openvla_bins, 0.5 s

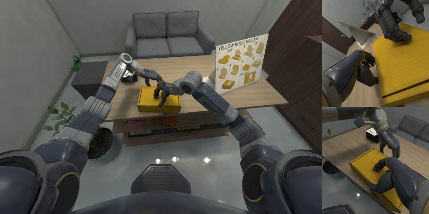R -14 -34 591, -35 68 65, -36 -74 58, 43, tips 15 19 124, 23 76 125, 6 78 125, -10 40 66, -21 39 60. L -37 -134 713, 24 56 80, -97 15 18, 41, tips 15 -19 125, 21 -75 126, 4 -75 126, -13 -75 121, -28 -77 109. Base. Head 0 54. Camera 552, 0 -58 -82

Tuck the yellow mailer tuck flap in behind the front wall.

127 131 131 120 133 128 98 128 127 128 128 126 128 128 127 129 128 128 129 128 128 129 126 116 121 129 129 129 108 128 128 128 128 128 128 128 128 128 128 128 128 128 128 128 128 128 128 128 128
